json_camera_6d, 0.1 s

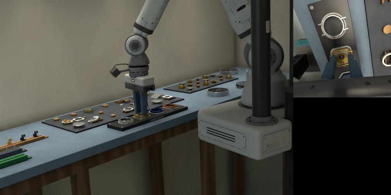R -18 44 1634, 6 97 23, -56 -16 81, 25. Camera 454, -6 -97 -23
{"arm": {"position": [-0.018, 0.044, 1.634], "rotation": [-0.823, 0.184, -0.537, -0.564, -0.159, 0.810], "gripper": 0.025}}

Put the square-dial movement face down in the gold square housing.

{"arm": {"position": [-0.018, 0.043, 1.634], "rotation": [-0.823, 0.184, -0.537, -0.564, -0.159, 0.810], "gripper": 0.030}}
